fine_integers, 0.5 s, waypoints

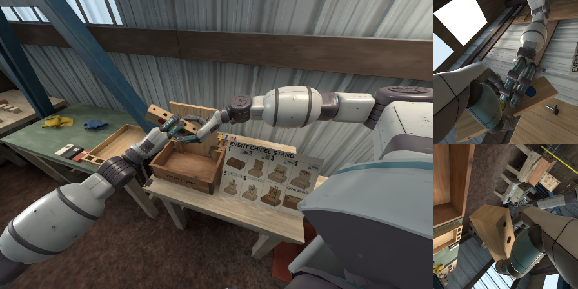R 608 -178 373, 80 60 -5, -57 73 -39, 53, tips 22 22 153, 30 96 154, 6 95 154. L 612 -150 375, 63 -76 -17, 39 50 -78, 52, tips 22 -22 153, 30 -95 155, 6 -94 154. Base. Head -32 44. Camera 121 -44 735, 61 -38 -69, -53 -85 0
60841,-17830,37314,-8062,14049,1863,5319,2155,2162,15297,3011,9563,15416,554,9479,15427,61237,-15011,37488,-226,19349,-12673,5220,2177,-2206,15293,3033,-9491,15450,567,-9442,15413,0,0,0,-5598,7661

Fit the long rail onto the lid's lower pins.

60122,-18369,37761,-8062,14051,1864,5349,2160,2065,15298,3009,9485,15429,559,9453,15461,61216,-15005,37568,-246,19336,-12667,3517,2330,-4795,14778,2955,-7634,15148,584,-8662,15227,-1,2,-2,-5596,7661
